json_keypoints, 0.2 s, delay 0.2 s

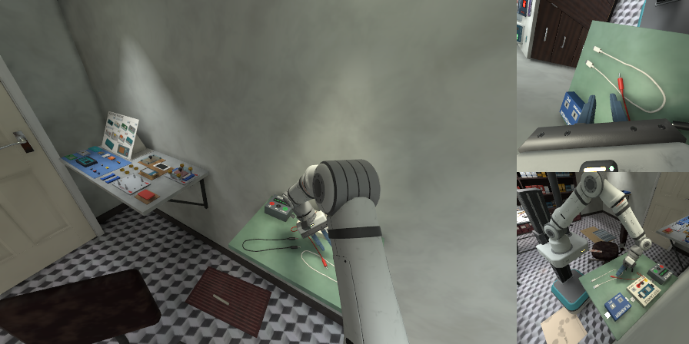R 553 76 70, -19 -64 -74, -29 76 -58, 25. Base. Camera 8 191 696, 82 23 -53, 28 -96 1
{"arm": {"points": [575.8, 153.5, 158.7, 559.3, 58.9, 83.2, 545.9, 93.4, 56.7]}, "base": [0.0, 0.0, 0.000]}

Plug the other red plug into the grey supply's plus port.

{"arm": {"points": [592.1, 128.7, 152.9, 543.6, 53.7, 69.6, 524.9, 93.2, 57.3]}, "base": [0.2, 0.0, 0.000]}
